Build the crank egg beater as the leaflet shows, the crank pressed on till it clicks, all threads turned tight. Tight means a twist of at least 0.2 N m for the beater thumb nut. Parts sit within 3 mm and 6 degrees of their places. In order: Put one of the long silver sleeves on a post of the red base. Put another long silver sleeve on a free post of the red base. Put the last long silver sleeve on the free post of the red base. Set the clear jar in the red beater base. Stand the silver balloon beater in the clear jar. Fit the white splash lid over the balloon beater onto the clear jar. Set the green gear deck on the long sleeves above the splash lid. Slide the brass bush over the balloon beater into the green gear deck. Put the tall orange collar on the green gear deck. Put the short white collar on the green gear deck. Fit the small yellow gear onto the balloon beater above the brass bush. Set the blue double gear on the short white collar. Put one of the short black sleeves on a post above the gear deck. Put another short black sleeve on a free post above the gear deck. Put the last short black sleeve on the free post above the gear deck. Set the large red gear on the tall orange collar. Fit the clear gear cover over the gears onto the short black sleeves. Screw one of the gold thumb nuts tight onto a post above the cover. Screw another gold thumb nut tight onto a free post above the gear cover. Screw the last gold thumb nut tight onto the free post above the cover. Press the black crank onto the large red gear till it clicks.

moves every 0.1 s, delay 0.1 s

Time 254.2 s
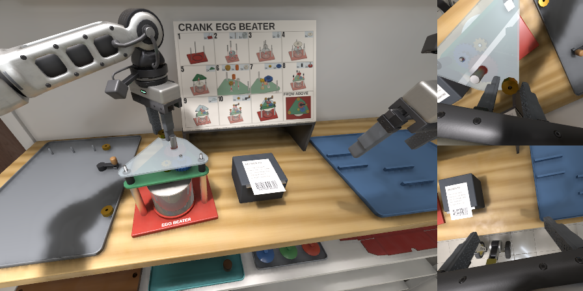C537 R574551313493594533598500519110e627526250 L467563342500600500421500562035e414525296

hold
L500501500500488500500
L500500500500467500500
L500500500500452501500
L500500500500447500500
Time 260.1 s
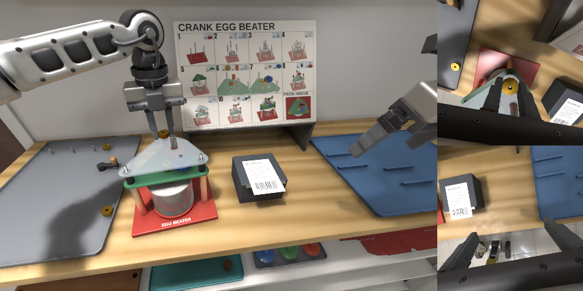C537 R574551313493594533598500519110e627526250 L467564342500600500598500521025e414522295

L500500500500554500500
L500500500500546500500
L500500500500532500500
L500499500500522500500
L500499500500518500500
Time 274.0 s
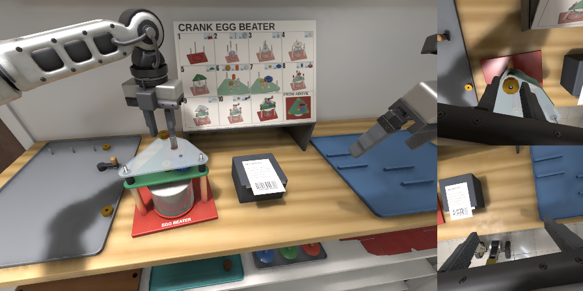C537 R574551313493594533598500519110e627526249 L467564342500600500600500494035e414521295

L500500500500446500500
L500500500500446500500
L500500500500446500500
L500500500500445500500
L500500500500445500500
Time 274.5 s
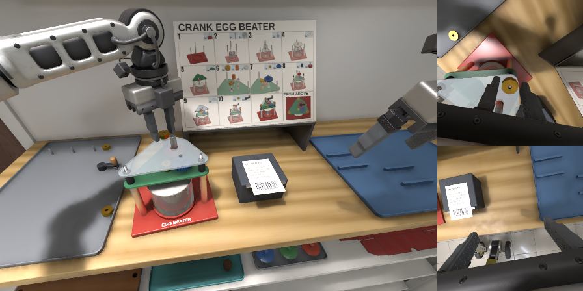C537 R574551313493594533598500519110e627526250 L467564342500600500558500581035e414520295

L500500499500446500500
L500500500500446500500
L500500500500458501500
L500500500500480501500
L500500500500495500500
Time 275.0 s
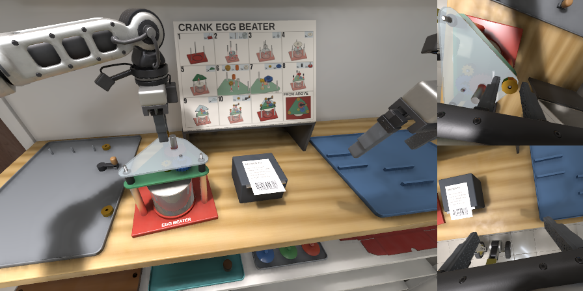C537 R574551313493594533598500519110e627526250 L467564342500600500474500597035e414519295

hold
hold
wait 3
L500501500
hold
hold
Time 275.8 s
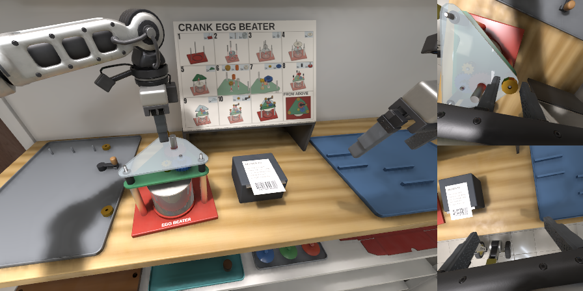C537 R574551313493594533598500519110e627526250 L467564342500600500473500596035e414519295

hold
L500500500500500500465
hold
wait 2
L500500500500511500500
L500500500500532500500
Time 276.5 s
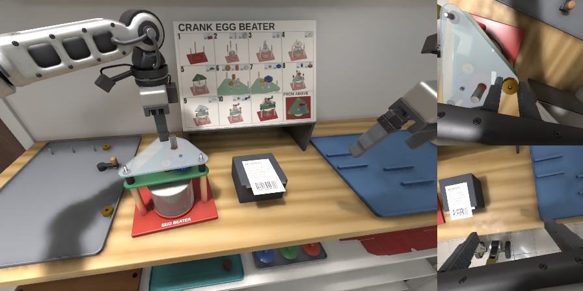C537 R574551313493594533598500519110e627526250 L467564342500600500473500596026e414519295

L500500500500547500500
L500500500500552500500
L500500500500552500500
L500500500500552500500e500499500
L500500500500552500500
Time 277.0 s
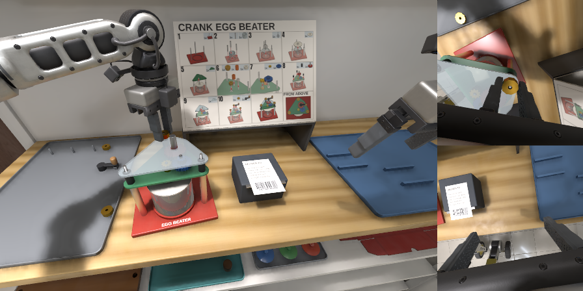C537 R574551313493594533598500519110e627526250 L467564342500600500550500587026e414520295

L500499500500552500500
L500499500500552500500
L500499500500552500500
L500499500500552500500
L500499500500552500500
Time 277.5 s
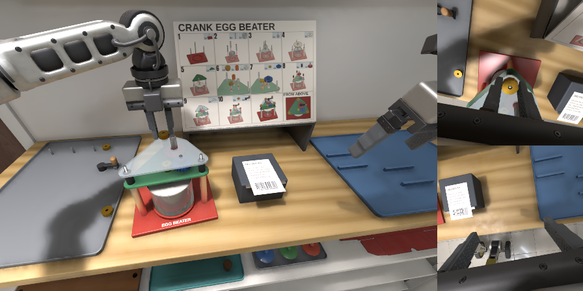C537 R574551313493594533598500519110e627526249 L467564342500600500600500508026e414521295

L500499500500553500500
L500499500500553500500
L500499500500552500500
L500499500500552500500
L500499500500552500500
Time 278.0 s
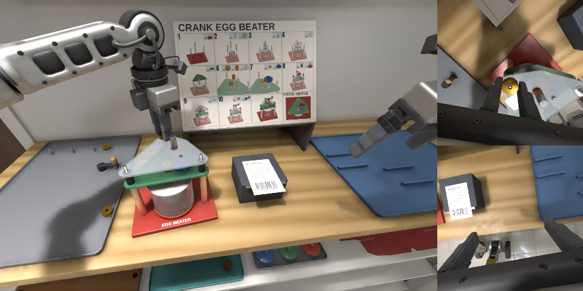C537 R574551313493594533598500519110e627526249 L467564342500600500562500422026e414523295

L500499500500552500500
L500499500500541500500
L500499500500520500500
hold
hold
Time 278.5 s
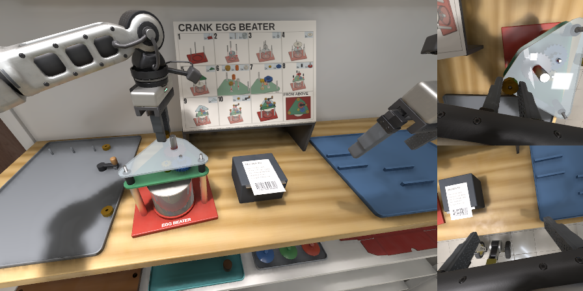C537 R574551313493594533598500519110e627526249 L467564342500600500492500400026e414524295

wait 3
L500498500
hold
hold
L500498500500520500500
L500498500500540500500
L500498500500548500500
L500498500500548500500
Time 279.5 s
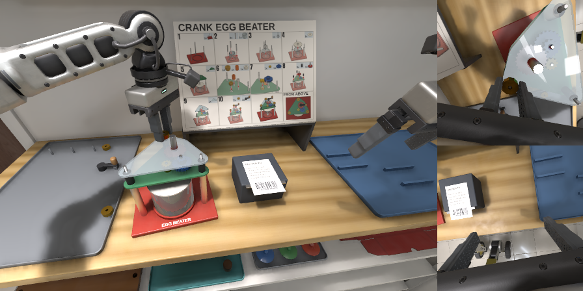C537 R574551313493594533598500519110e627526249 L467564342500600500448500415026e414524296

L500498500500549500500
L500498500500547500500
L500498500500536500500
L500499500500523500500
L500499500500517500500
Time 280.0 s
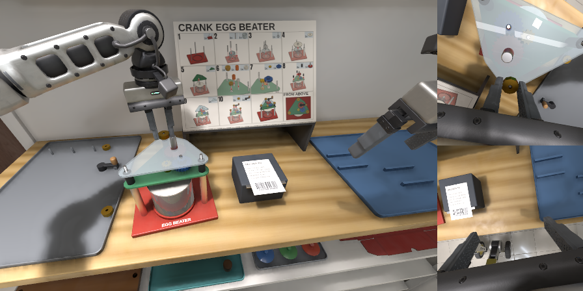C537 R574551313493594533598500519110e627526249 L467564342500600500406500466025e415525296

L500499499500516500500
L500499499500517500500
L500499499500517500500
L500499499500518500500
L500499500500518500500
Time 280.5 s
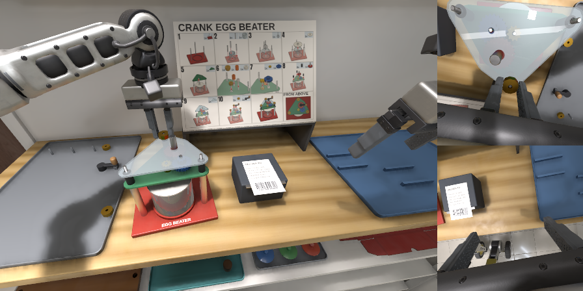C537 R574551313493594533598500519110e627526249 L467564342500600500400500494024e415525296

L500500500500493500500
hold
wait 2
L500500500500499500500
L500500500500499500512
hold
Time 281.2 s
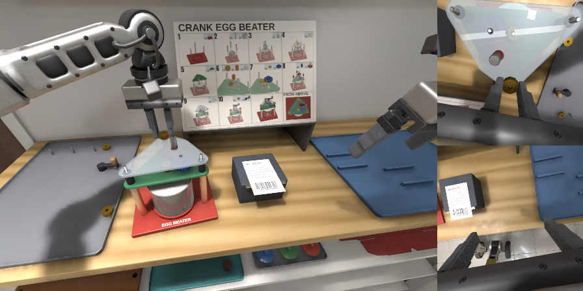C537 R574551313493594533598500519110e627526249 L467564342500600500400500492024e415525296

hold
hold
L500495500
L500486500e501485498
L499478498500500500507e501478497
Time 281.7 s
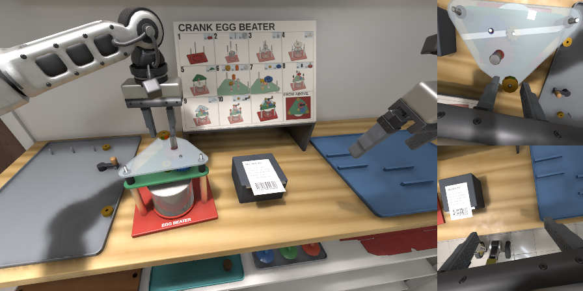C537 R574551313493594533598500519110e627526249 L467562342500600500400500492036e415525296

L497474494e498480495
L494479490500492500500e492483492
L492488486500479500500e487486490
L490497483500470500500
L488503479500467500500
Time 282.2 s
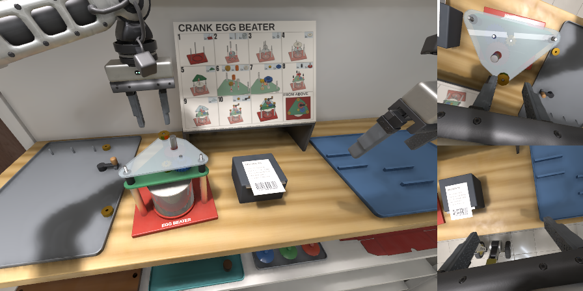C537 R574552313493594533598500519110e627526249 L465553337500600500404500472043e412515293

L487506477500466500500
L486507476500466500500
L486508476499466500500
L486508476499467500500
L487508476500467500500e480500483
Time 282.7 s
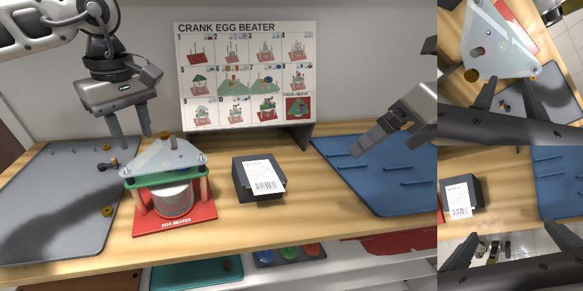C537 R574552313493594533598500519110e627526249 L457556325500600500439500420043e400516285

L487508477500467500500e481499482
L487508478500466500500
L487509480499466500500
L488509483499467499500
L489509485500467500500
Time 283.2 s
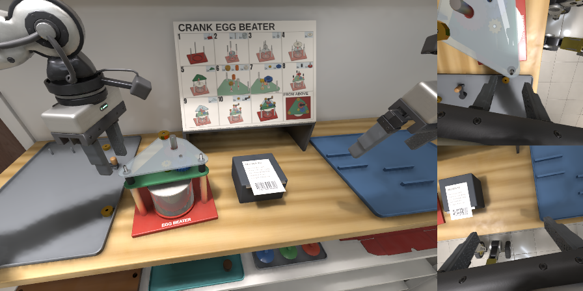C537 R574551313493594533598500519110e627526249 L450561313500600500497500400043e390517276

L489509487500467500500
L489510489500467500500
L488512491500467500500e489503486
L486515492500468500500e491502486
L486517495500468500500e491505487
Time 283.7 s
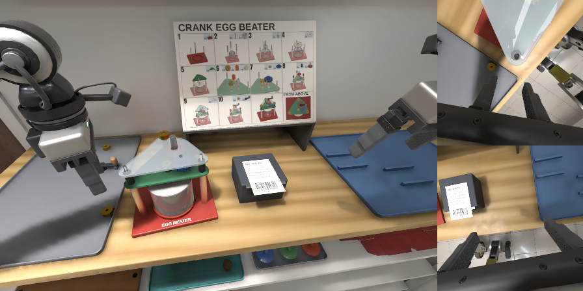C537 R574551313493594533598500519110e627526249 L443568306500600501560501420043e383519267

L486519500500467500500
L486520506499467500500
L487521510500467500500
L489522513500467500500
L489522515500467500500
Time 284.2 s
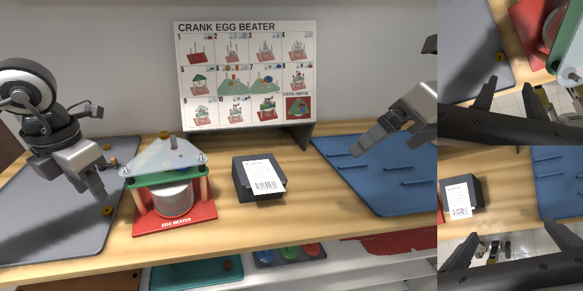C537 R574551313493594533598500519110e627526249 L437577309500600500593500464043e380523264

L489522515500468500500
L490523513500470500500
L493522509501477500500
L496520505501489500500
L499514502
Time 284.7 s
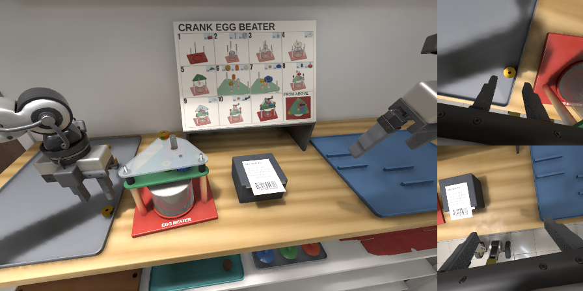C537 R574551313493594533598500519110e627526249 L432590315500600500599500515043e380528265

L500506500
hold
hold
hold
L500507500
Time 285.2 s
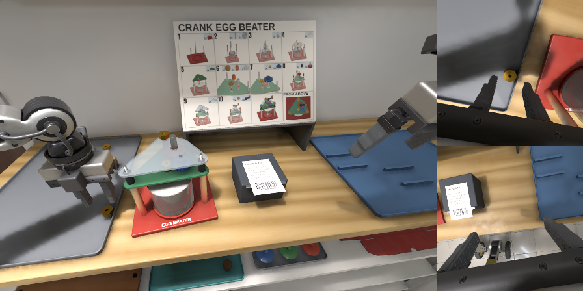C537 R574551313493594533598500519110e627526250 L432592316500600500599500515043e380529266

L500514500
L500519500
L500520500
L499519500
L500515500
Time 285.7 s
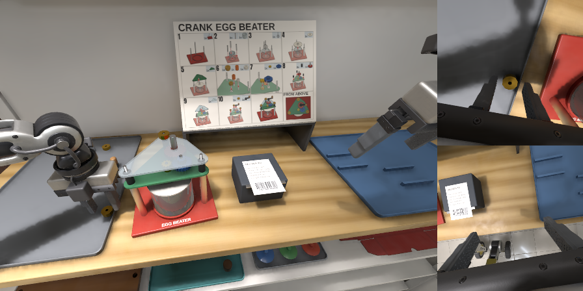C537 R574551313493594533598500519110e627526249 L432600316500600500599500515043e381531266

L500508500
hold
hold
L500500500500500501460
L500500500500500501460
L500500500500500500462
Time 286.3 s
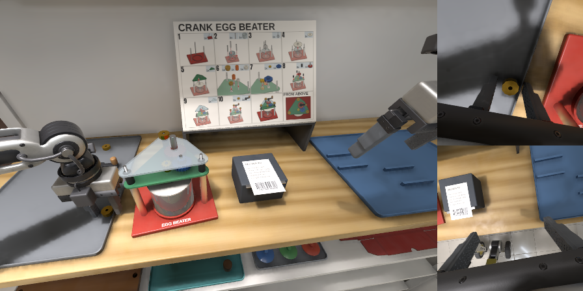C537 R574551313493594533598500519110e627526250 L432604316500600500599500515038e381533267

hold
hold
hold
hold
hold
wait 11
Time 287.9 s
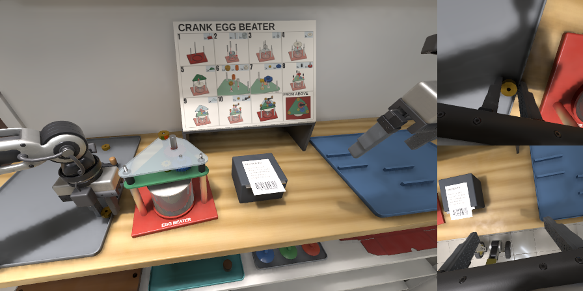C537 R574551313493594533598500519110e627526249 L432604316500600500599500513027e381533267

hold
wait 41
L498489500
L499477500
L500461501
L501452500
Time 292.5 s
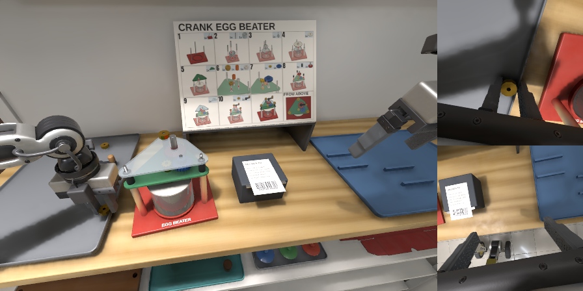C537 R574551313493594533598500519110e627526249 L432597316500600500599500514028e380530266

L506446499e502479500
L512446498500499501500
L520448497500494501500
L527451495500489501500
L533456494500487501500
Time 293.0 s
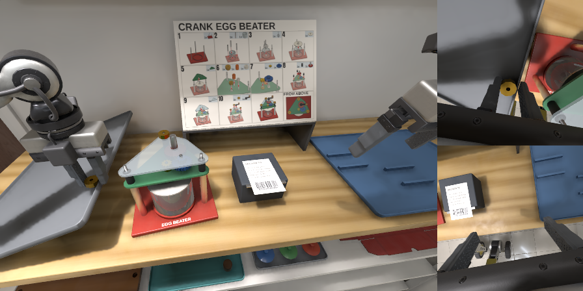C537 R574551313493594533598500519110e627526250 L437572315500600500598500519030e383522267

L538462493500486500500
L536473494499486499500
L531484495499488499500
L519500497500493500500
L508512499
